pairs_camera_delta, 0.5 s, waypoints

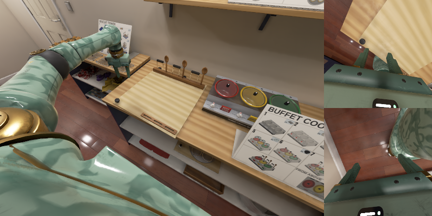R 303 734 564, -13 79 60, -87 -38 32, 110. L -229 -195 690, 0 64 77, 100 5 -4, 52. Base. Head 30 50. Camera 1461, 0 -64 -77

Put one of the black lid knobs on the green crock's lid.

R: position x=+1 y=+0 z=+0 rotation rx=+0.0 ry=-0.1 rz=+0.1 | L: position x=+2 y=+0 z=+0 rotation rx=+0.0 ry=-0.2 rz=+0.1 | base forward=-3 left=+2 turn_left=+0.7
